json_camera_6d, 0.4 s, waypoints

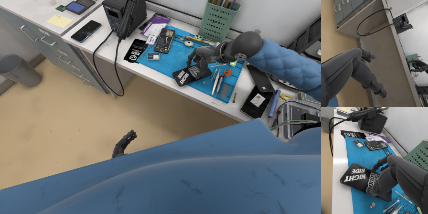R 145 -161 551, -19 47 86, -33 -86 39, 34, tips 17 11 124, 26 79 125, 6 44 67, -13 42 60. L -109 160 563, 87 -47 12, 42 61 -67, 96, tips 17 13 122, 29 -106 123, 6 -107 125, -18 -107 121. Head -15 66. Camera 1218, 0 -40 -92
{"right": {"position": [0.145, -0.161, 0.551], "rotation": [-0.925, 0.206, -0.320, -0.328, -0.859, 0.394], "gripper": 0.034, "thumb": [0.017, 0.011, 0.124], "index": [0.026, 0.079, 0.125], "middle": [0.006, 0.044, 0.067], "ring": [-0.013, 0.042, 0.060]}, "left": {"position": [-0.109, 0.160, 0.563], "rotation": [-0.242, -0.641, -0.728, 0.421, 0.606, -0.675], "gripper": 0.096, "thumb": [0.017, 0.013, 0.122], "index": [0.029, -0.106, 0.123], "middle": [0.006, -0.107, 0.125], "ring": [-0.018, -0.107, 0.121]}, "head": [-0.262, 1.154]}

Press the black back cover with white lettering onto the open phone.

{"right": {"position": [0.146, -0.163, 0.546], "rotation": [-0.925, 0.206, -0.321, -0.328, -0.859, 0.393], "gripper": 0.043, "thumb": [0.017, 0.006, 0.124], "index": [0.027, 0.086, 0.125], "middle": [0.006, 0.044, 0.074], "ring": [-0.013, 0.040, 0.067]}, "left": {"position": [-0.109, 0.161, 0.562], "rotation": [-0.243, -0.641, -0.728, 0.421, 0.606, -0.675], "gripper": 0.096, "thumb": [0.017, 0.013, 0.122], "index": [0.029, -0.106, 0.124], "middle": [0.006, -0.107, 0.125], "ring": [-0.018, -0.107, 0.121]}, "head": [-0.264, 1.153]}
